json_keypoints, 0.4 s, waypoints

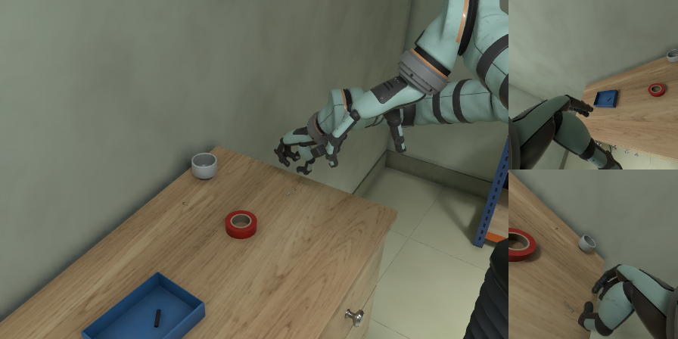R 467 -383 57, 2 -2 -100, 58 -81 2, 9, tips 15 24 90, 15 55 92, 6 36 62. L 460 -84 301, 0 0 -100, -100 0 0, 81, tips 13 10 103, 18 -89 104, 3 -90 105. Camera 744 478 719, -18 -79 -59, -98 22 0
{"right": {"points": [465.4, -380.7, 177.1, 458.9, -370.7, 56.8, 475.7, -394.3, 57.4], "thumb": [14.6, 24.0, 90.1], "index": [15.0, 55.0, 91.6], "middle": [5.5, 36.2, 62.1]}, "left": {"points": [460.6, -84.5, 420.8, 410.1, -84.3, 300.9, 510.7, -84.2, 300.7], "thumb": [12.7, 10.3, 103.3], "index": [17.8, -89.0, 104.3], "middle": [3.4, -89.5, 105.2]}}

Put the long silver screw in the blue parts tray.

{"right": {"points": [459.4, -389.5, 170.3, 451.0, -377.3, 50.4, 466.9, -401.4, 50.3], "thumb": [14.6, 23.9, 90.1], "middle": [4.7, 36.3, 61.6]}, "left": {"points": [460.8, -83.6, 420.5, 410.3, -83.6, 300.6, 510.9, -83.5, 300.5]}}
